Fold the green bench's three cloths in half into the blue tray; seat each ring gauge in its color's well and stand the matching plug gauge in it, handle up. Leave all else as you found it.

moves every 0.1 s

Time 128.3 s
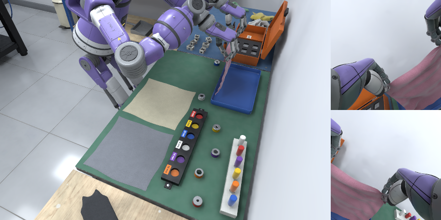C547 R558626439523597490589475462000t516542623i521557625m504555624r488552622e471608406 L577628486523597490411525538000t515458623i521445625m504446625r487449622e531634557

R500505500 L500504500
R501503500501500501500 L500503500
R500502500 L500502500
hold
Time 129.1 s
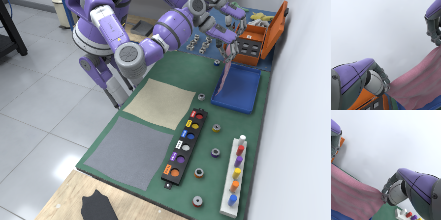C547 R559627439522597491589476462000t516542623i521557625m504555624r488552622e471609406 L577629486523597490411525538000t515458623i521445625m504446625r487449622e530635557

hold
hold
hold
R500501500 L501501500
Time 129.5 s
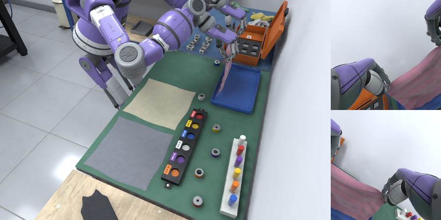C547 R559627439522597491589476462000t516542623i521557625m504555624r488552622e471609406 L577629486523597490411525538000t515458623i521445625m504446625r487449622e530635557

R501502500 L501502500
R501504500 L501504499
R501505500 L501505499
R501506499 L502506499
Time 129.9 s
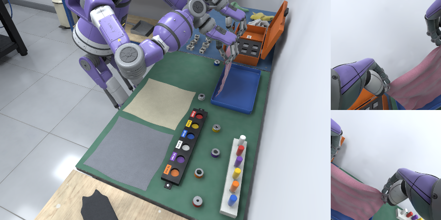C547 R559628439522597491589476462000t516542623i521557625m504555624r488552622e471610406 L578630486522597490411524538000t515458623i521445625m504446625r487449622e530635558

R502507499 L504507499
R505507498 L505508498
R507507498e502499501 L507507497
R508508497 L508508496
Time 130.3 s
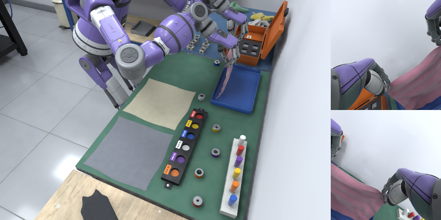C547 R561631439522597491589476462000t516542623i521557625m504555624r488552622e471611406 L580633485522597491411524538000t515458623i521445625m504446625r487449622e529636558

R510508496 L510508495
R511510495 L511509495
R513510494 L513510495
R514512494 L514512494
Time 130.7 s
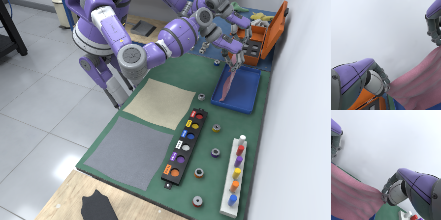C547 R566636436522597491589476462000t516542623i521557625m504555624r488552622e472612407 L585638483522597491411524538000t515458623i521445625m504446625r487449622e529636557

R515513494 L515513493
R515514494 L515514493
R515515493 L515515494
R515515493 L515515494
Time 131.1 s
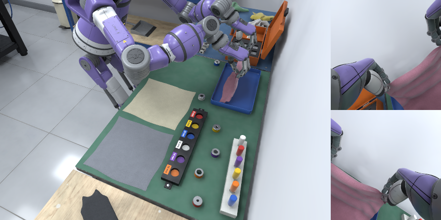C547 R572642433522597491589476462000t516542623i521557625m504555624r488552622e474614410 L592644480522597491411524538000t515458623i521445625m504446625r487449622e529636555

R514515494 L514515494
R514515494 L514515494
R515516493 L515515494
R515516494 L515515494500500500500
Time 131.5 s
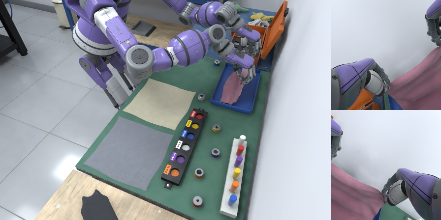C547 R579649431522597491589476462000t516542623i521557625m504555624r488552622e477616413 L598650477522597491411524538000t515458623i521445625m504446625r487449622e529636552

R515516494e508501507 L515516493
R514515494500500500500 L514516494500500500500
R514515494 L514516494
R513515494500500501500 L513515494500500501500
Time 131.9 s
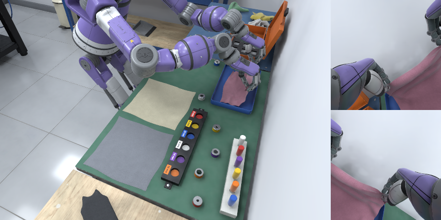C547 R585655428521597491590477462000t516542623i521557625m504555624r488552622e480616416 L604657475522597491411523538000t515458623i521445625m504446625r487449622e530635549

R513514494 L513514494
R512512495 L511512495500500501500
R509511496500500501500 L509511496
R507509497501500501500 L507509497
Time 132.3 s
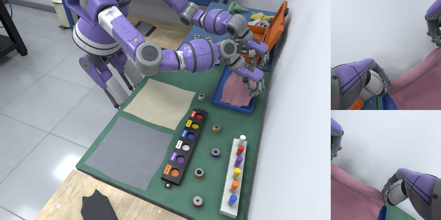C547 R589660426519598491590479462000t516542623i521557625m504555624r488552622e484617420 L608662473520598491410522538000t515458623i521445625m504446625r487449622e530633545

R505507498 L506507498501500501500
R504504499 L504504498
R502503499 L502502499500500500500
R501501499 L500502500
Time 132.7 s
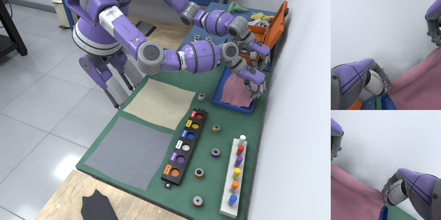C547 R591662426519598492590479462000t516542623i521557625m504555624r488552622e485617422 L610664472519598492410521538000t515458623i521445625m504446625r487449622e531632543

hold
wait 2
R500501500
R499501500500500501500 L500501500
R499503500 L499503500
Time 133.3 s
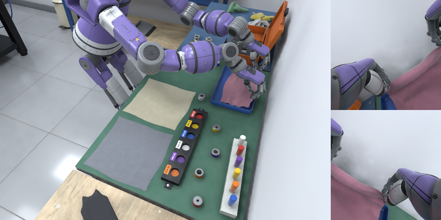C547 R590662426519598492590479462000t516542623i521557625m504555624r488552622e485617422 L610664472519598492410521538000t515458623i521445625m504446625r487449622e531632543

R498504499500500501500 L498504500501500501500
R496505500501500501500 L497504501501500502500
R494503501501500502500 L496503501
R492502503501500502500 L493502503501500502500e501502506
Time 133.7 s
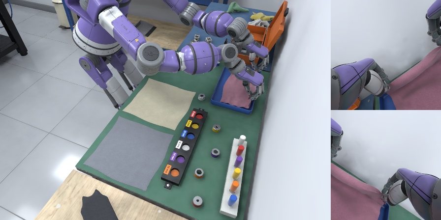C547 R589664426518598493590481462000t516542623i521557625m504555624r488552622e485618421 L609665472518598493410519538000t515458623i521445625m504446625r487449622e530632543

R489501505501500503500 L490500505501500503500e501502508
R486500506501500503500 L488499506501500503500
R484500507502500504500 L486500505501500504500
R483503507502500505500e493499493 L485503506502500505500
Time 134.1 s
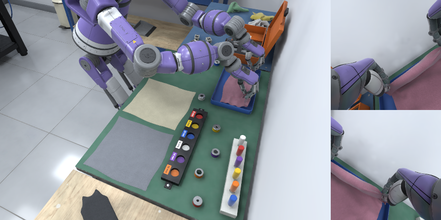C547 R583664428513599495591486461000t516542623i521557625m504555624r488552622e482619419 L603666474513599494409515539000t515458623i521445625m504446625r487449622e530634547

R484504507502500505500e494498494 L486504506502500505500
R485505506502500505500 L486505506502500505500
R485507507502500505500 L486506506503500505500
R486508506502500505500 L488507505503500505500
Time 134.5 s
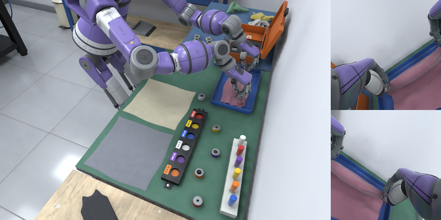C547 R576666431506600497592493461000t516542623i521557625m504555624r488552622e479619417 L597668477507600497408507539000t515458623i521445625m504446625r487449622e529636549

R487508505502500505500 L489506505502500505500
R489508505503500505500 L491506504502500505500
R490508504503500505500 L492506504502500505500
R491507504502500505500 L492506503502500505500
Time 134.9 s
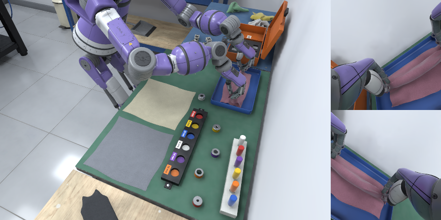C547 R571670433499600501592501461000t516542623i521557625m504555624r488552622e478620416 L593670479500600500408499539000t515458623i521445625m504446625r487449622e528636549

R492506503501500504500 L493505503502500504500
R495504503501500502500 L495503502
R497503501 L497502501500500501500
R499501501500500501500 L499501501500500501500
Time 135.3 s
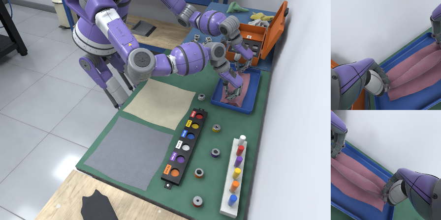C547 R569672434496600502592505461000t516542623i521557625m504555624r488552622e477620416 L590672480496600502408495539000t515458623i521445625m504446625r487449622e527637550

hold
R500500500 L501500500
hold
hold
hold
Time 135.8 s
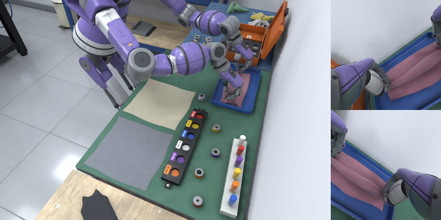C547 R568672434495600502592505461000t516542623i521557625m504555624r488552622e477620416 L590672480495600502408495539000t515458623i521445625m504446625r487449622e528637549

hold
R502499499 L502499499
R505497498500500499500 L504497498500500499500
R509494496499500498500 L508495496499500498500
R513492494499500497500 L511494495499500497500
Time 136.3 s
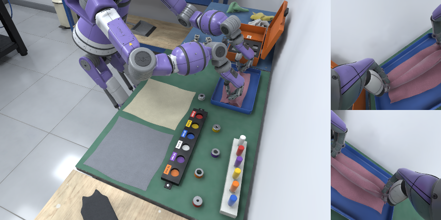C547 R570671434496600501592504461000t516542623i521557625m504555624r488552622e478620417 L592671479496600502408496539000t515458623i521445625m504446625r487449622e528636549

R517489493498500496500 L514491493498500496500
R519488492498500495500 L516490492498500495500
R519489491498500495500 L517491492498500495500
R518491491498500496500 L517493493498500496500
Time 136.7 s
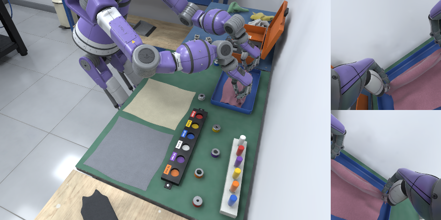C547 R577667431502600500592498461000t516542623i521557625m504555624r488552622e482618419 L598668477502600499408502539000t515458623i521445625m504446625r487449622e530633545

R517494492498500497500 L516496493498500497500
R517498493499500497500e510494505 L515498493499500497500
R516500493499500497500 L515500494499500497500
R515502493499500497500 L515501494499500497500
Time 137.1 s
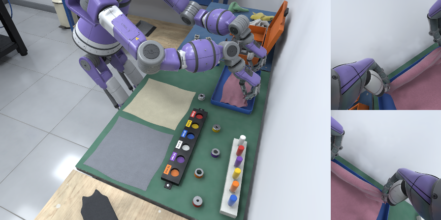C547 R585665427506600497592493461000t516542623i521557625m504555624r488552622e486616421 L606666473507600497408507539000t515458623i521445625m504446625r487449622e532630542

R512502495 L512501495
R509501496 L508502496
R502500500 L501501499
R495500502500500501500 L496501502500500501500
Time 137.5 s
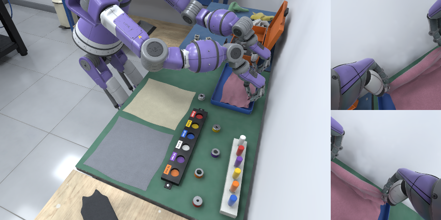C547 R589665426508600497592491461000t516542623i521557625m504555624r488552622e488615423 L609667472508600497408509539000t515458623i521445625m504446625r487449622e533628539

R488501504501500502500 L490500505501500502500
R486502506501500503500 L487501506501500503500
R485504507501500503500 L486503506501500503500
R485506507502500503500 L486506506502500503500
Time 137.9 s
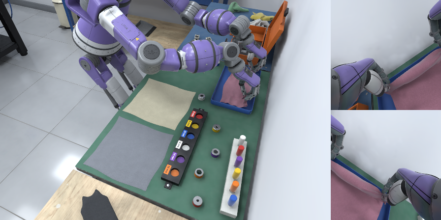C547 R584666428504600498592495461000t516542623i521557625m504555624r488552622e485617421 L604667474505600498408505539000t515458623i521445625m504446625r487449622e532631542

R485509506502500504500 L486508506502500503500
R486510506501500504500 L487509506501500504500
R487511505501500503500 L488509505501500504500
R489511505501500503500 L489509505501500503500e498503506
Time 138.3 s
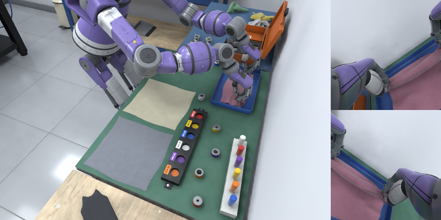C547 R577670430500600500592500461000t516542623i521557625m504555624r488552622e482619419 L598671476500600500408500539000t515458623i521445625m504446625r487449622e530634545

R491510504501500502500 L491509503501500502500e498503506
R493510504501500502500 L493509503
R494511502 L495509502501500501500
R497508501 L497507502
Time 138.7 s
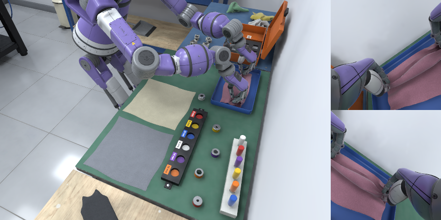C547 R574674432497600501592503461000t516542623i521557625m504555624r488552622e480621419 L595675478498600501408498539000t515458623i521445625m504446625r487449622e529635547

R499507500500500499500 L499506501500500500500
R500506500 L500505500
R499504500 L500504500
hold
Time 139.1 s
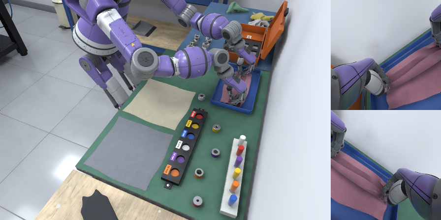C547 R574677432498600501592502461000t516542623i521557625m504555624r488552622e480622419 L595676478498600501408498539000t515458622i521445625m504446625r487449622e528636547

R500501500
hold
hold
R500501500499500499500 L500502500499500499500
R500502500499500498500 L500503500499500498500
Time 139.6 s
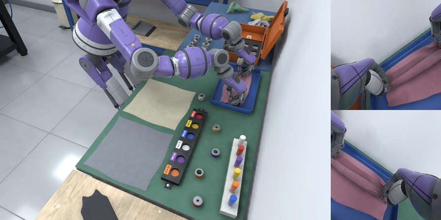C547 R574677432498600501592502461000t516542623i521557625m504555624r488552622e480622419 L595677478498600501408498539000t515458622i521445625m504446625r487449622e528636547

R499503500499500497500 L500503500499500497500
R500503500499500497500 L500502500499500497500
R500503500499500498500 L499503500499500498500
R499503500499500498500 L499502500499500498500
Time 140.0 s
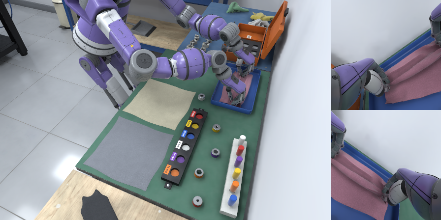C547 R574678432502600499592498461000t516542623i521557625m504554624r488552622e478623419 L595678478502600499408502539000t515458622i521445625m504446625r487449622e527638548

Rt500504498i500495498 L500502500t501495499
R499502500t500504499i500495499m500500501 Li500504499
Rt500501500i500496499m500501501r500501500 L499502500t501497499i500503499m500500499r500498500
R499502501t499496501i500501500m500504501r500506500 Lt500503500i500499500m500497500r500494500
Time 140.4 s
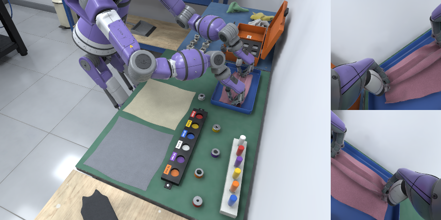C547 R573678432503600499592496461000t516542623i521556625m504555625r488552622e477624419 L595678478503600499408504539000t515459623i521445625m504446624r487449622e526638549

Rt499492501i500503500m500505500r500508500 Lt500507501i500496500m500495501r500492500
R498501501m500503500r500506500 L499501501t500507502i500495501r500493500
Rt500490501i500505500m500504500r500505500 Lt500507501i500493501m500493501r500494500
Rt500492501i500505500 Li500493501m500493502
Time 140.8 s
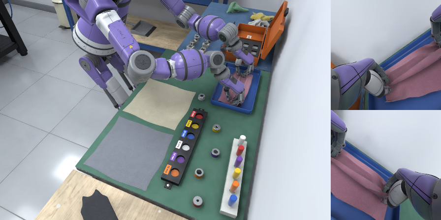C547 R573678432503600499592496461010t515535624i521560625m504559625r488560622e477624419 L594678478503600499408504539009t515465624i521441625m504441625r487440622e526639549

R499501500t500491501i500505500m500504501r500504500 Lt500505500i500492500m500492501r500496500
R499501501t500492501m500503501r500504500e500497498 L499501500t500503500
R499501501t500492500i500502500m500503500r500504500 Lt500503500i499494500m499493500r500496500
R499501500t500492500i500502500m500504500r500503500 Lt500504500i499494500m499493500r500496500
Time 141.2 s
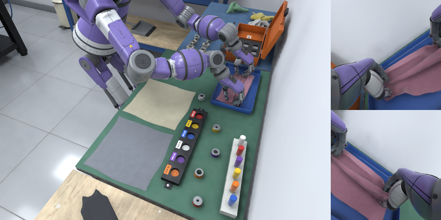C547 R572678433503600499592496461022t515527624i521565625m504564625r488565622e477623418 L594678478503600499408504539021t515470624i521434625m504434625r487436622e526639549

R499501500t500493500i500502500r500503500 L500501500
R499501500t500493500i500504500m500504500r500504500 L499501501t500505500i500494500m500494501r500496500
R499501501r500503500
Rt500494500i500504500m500504500r500503500 Lt500506501i501495501m500495501r500496500
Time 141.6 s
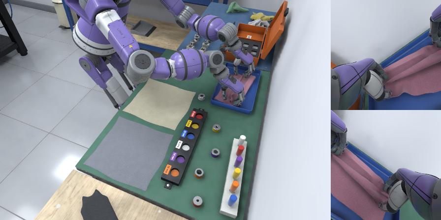C547 R572678433503600499592497461032t515521624i521568625m504568625r488569622e477623418 L594678478503600499408504539031t515474624i520427625m504428625r487431622e526639550

R499501500t499496501r500502500 L500501500i501497501m500496501r500498500
R498501500t499495501i500503500m500504500r500503500 Lt500505501i501497501m500495501r500497500
Lt500504500i500498500
R499501500t500495500i500503500m500504500r500504500 L499502500t500506500i500497500m501495501r500497500
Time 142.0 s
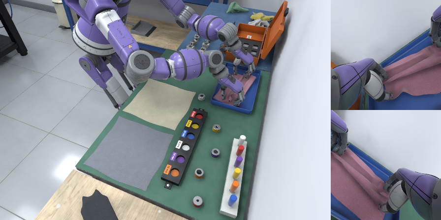C547 R571678433503600499592496461038t515518624i521572625m504572625r488572622e476624418 L593678478503600499408504539038t515478625i521425626m504425625r487427622e526639550

R499501500
Rt500495500i500504500m500503500r500504500 Lt501508500i500497500m500495501r500497500
R499501500r500502500 L499501501t501508500i500497500
R499501501 Lt501508500m500496500r500498500
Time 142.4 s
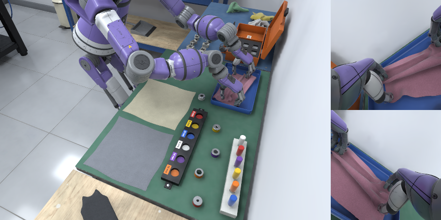C547 R571678433503600499592497461045t515515624i521576625m504575625r488576622e476624417 L593678478504600499408504539046t515483624i521422626m504422626r487424622e525639550

Lt500504500i500499500m500498500
Rt499498500 Lt500500499r500501500
R500501500 Lt500493500i500503500m500502500r500504500
Rt499499500 Lt500488499i500506499m500504499
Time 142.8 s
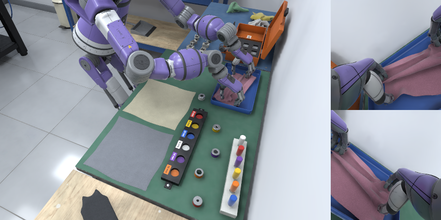C547 R571678433503600499592497461046t515515624i521576625m504576625r488576622e476624417 L593678479503600499408504539045t515482624i521422626m504422625r487426622e525639550

Rt500503500i500499500m500499500r500496500 Lt500487499i499507499m500504499
Rt500508500i499496500m501498500r500494500 Lt500490498i499506499m500504499r500502500
Rt500512499i499494500m501497500 L500501500t500493499i500505500m500504500r500503500
Ri500494499m500497499r500497500 Lt500495499i500505499m500504500r500504500
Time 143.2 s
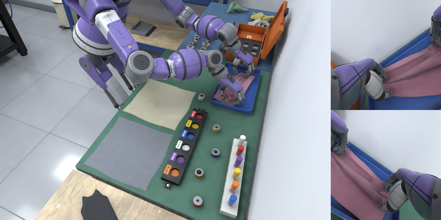C547 R571678433503600499592497461034t515524624i521571625m504573625r488571622e476624417 L593678479503600499408504539026t515470622i521429625m504428624r487429622e525639550

Rt501509498i500495499m500496499r500497500 Li500504500m500504501
Rt501506499i500495499m500495499r500496500 Lt500497500i500504500m500503500r500503500
Rt500502500i500498500m500497500 Lt500500501i500502500r500503500
Rt500498501r500497500 Lt500502501i500501500m500502500r500503500
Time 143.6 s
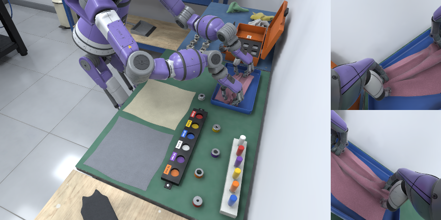C547 R571679433503600499592497461023t516530623i521567624m504569624r488567622e476624417 L593678479503600499408504539021t515468623i521433624m504431624r487433622e525639550

Ri500501501m500499501r500497500 Lt500503501r500503500
Rt499497501 Lt500503501m500501501
Rr500498500 Li500499501r500502500
Rm500499500r500498500 Lt500502501
Rm500499500
L499501501m500501500r500501500
